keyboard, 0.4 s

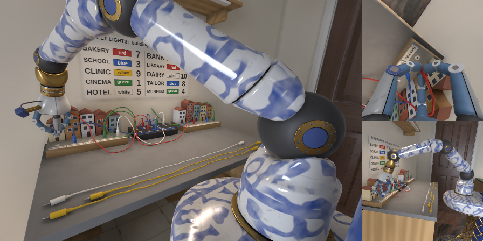R -427 199 547, -27 93 24, -66 -36 66, 8, tips 0 -11 142, 11 3 133, -12 4 133. Base. Camera 279, 1 25 97, 100 -4 0

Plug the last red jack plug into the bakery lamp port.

> f6 s1 x8
